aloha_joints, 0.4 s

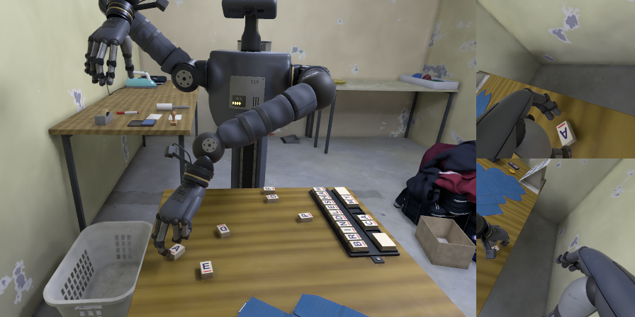R joints -7 132 30 113 111 -60 44, 478 -274 367, 0 0 -100, 100 0 0, 96, tips 15 -12 123, 21 106 124, 4 106 125, -13 107 122, -28 104 102. L joints 94 0 -118 64 75 -41 55, 652 -91 38, 0 0 -100, -91 41 0, 49, tips 15 -15 124, 24 -79 125, 7 -79 125, -10 -40 66, -22 -39 59. Torso joints 648. Base. Camera 1180 111 465, -92 -12 -38, -14 99 3
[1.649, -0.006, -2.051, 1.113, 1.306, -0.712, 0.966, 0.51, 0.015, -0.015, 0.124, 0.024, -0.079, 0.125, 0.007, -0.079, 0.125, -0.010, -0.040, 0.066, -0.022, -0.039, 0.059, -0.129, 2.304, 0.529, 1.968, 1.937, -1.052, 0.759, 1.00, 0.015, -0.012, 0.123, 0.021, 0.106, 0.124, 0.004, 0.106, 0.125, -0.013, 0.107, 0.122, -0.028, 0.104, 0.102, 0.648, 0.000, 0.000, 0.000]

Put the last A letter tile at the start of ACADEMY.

[1.611, -0.015, -2.059, 1.087, 1.279, -0.692, 0.972, 0.37, 0.015, -0.020, 0.124, 0.024, -0.070, 0.125, 0.007, -0.071, 0.125, -0.010, -0.040, 0.066, -0.021, -0.039, 0.059, -0.129, 2.304, 0.529, 1.968, 1.937, -1.052, 0.760, 1.00, 0.015, -0.012, 0.123, 0.021, 0.106, 0.124, 0.004, 0.106, 0.125, -0.013, 0.107, 0.122, -0.028, 0.104, 0.102, 0.648, 0.000, 0.000, 0.000]
